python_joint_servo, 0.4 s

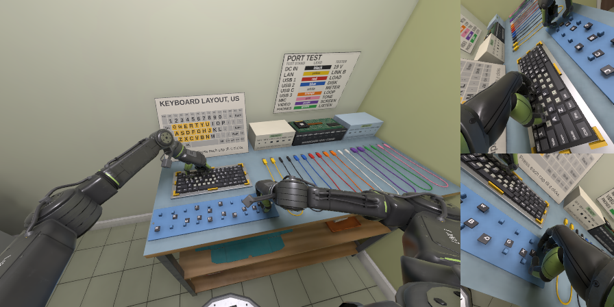R joints 51 59 -69 136 31 -84 74, 397 -196 8, 1 0 -100, 100 -2 1, 12, tips 18 28 107, 17 66 108, 6 44 73, -10 40 64, -21 39 58. L joints 72 16 -70 56 97 -71 -56, 572 24 14, -1 1 -100, -3 100 1, 14, tips 17 -26 106, 17 -68 108, 7 -44 74, -10 -41 66, -21 -39 60. Torso joints 363. Base. Camera 106 -19 516, 75 -16 -64, -20 -98 0
right.servo_j([0.888, 1.025, -1.198, 2.376, 0.545, -1.469, 1.289])
right.gripper.move(0.012)
right.move_thumb(0.018, 0.028, 0.107)
right.move_index(0.017, 0.066, 0.108)
right.move_middle(0.006, 0.044, 0.073)
right.move_ring(-0.010, 0.040, 0.064)
right.move_little(-0.021, 0.039, 0.058)
left.servo_j([1.259, 0.275, -1.215, 0.973, 1.701, -1.238, -0.983])
left.gripper.move(0.014)
left.move_thumb(0.017, -0.026, 0.106)
left.move_index(0.017, -0.068, 0.108)
left.move_middle(0.007, -0.044, 0.074)
left.move_ring(-0.010, -0.041, 0.066)
left.move_little(-0.021, -0.039, 0.060)
torso.move(0.363)
base.move(0.000, 0.000, 0.000)

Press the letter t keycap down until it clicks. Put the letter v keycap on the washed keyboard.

right.servo_j([0.905, 1.028, -1.182, 2.387, 0.575, -1.488, 1.283])
right.move_middle(0.006, 0.044, 0.074)
right.move_ring(-0.010, 0.040, 0.066)
right.move_little(-0.021, 0.039, 0.059)
left.gripper.move(0.015)
left.move_index(0.016, -0.068, 0.108)
left.move_middle(0.007, -0.044, 0.073)
